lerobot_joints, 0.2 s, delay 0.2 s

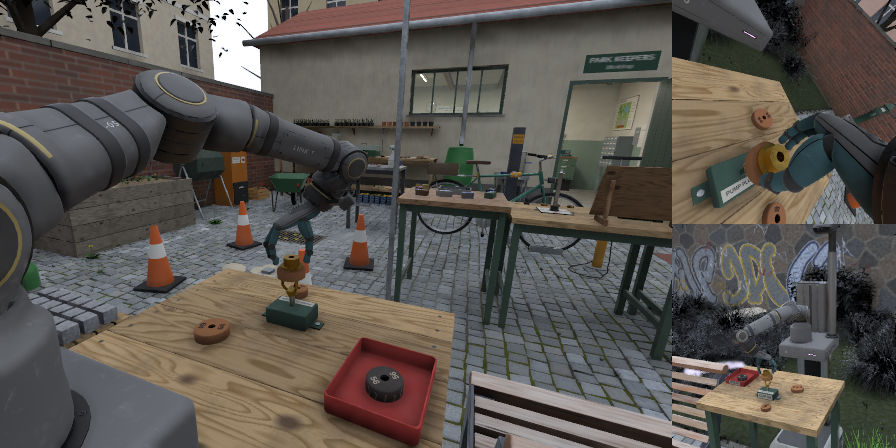R joints 163 -67 126 59 70 107 -148, 522 7 136, 0 1 -100, -49 87 1, 46, tips 13 10 105, 18 69 106, 4 69 105. Torso joints 579. Base. Camera -1 -298 361, 90 36 -25, 38 -92 2
{"j1.pos": 163.3, "j2.pos": -67.4, "j3.pos": 125.7, "j4.pos": 58.6, "j5.pos": 70.2, "j6.pos": 107.1, "j7.pos": -148.5, "grip.pos": 58, "thumb_x.pos": 12.6, "thumb_y.pos": 10.0, "thumb_z.pos": 104.6, "index_x.pos": 17.7, "index_y.pos": 68.8, "index_z.pos": 105.5, "middle_x.pos": 3.6, "middle_y.pos": 69.1, "middle_z.pos": 104.9, "t1.pos": 579.4, "forward.pos": 0.0, "left.pos": 0.0, "turn_left.pos": 0.0}

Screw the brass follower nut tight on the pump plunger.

{"j1.pos": 164.0, "j2.pos": -70.9, "j3.pos": 123.0, "j4.pos": 52.2, "j5.pos": 70.2, "j6.pos": 111.8, "j7.pos": -153.5, "grip.pos": 58, "thumb_x.pos": 12.6, "thumb_y.pos": 9.9, "thumb_z.pos": 104.6, "index_x.pos": 17.6, "index_y.pos": 68.9, "index_z.pos": 105.5, "middle_x.pos": 3.6, "middle_y.pos": 69.2, "middle_z.pos": 104.9, "t1.pos": 578.9, "forward.pos": 0.1, "left.pos": 0.0, "turn_left.pos": 0.0}
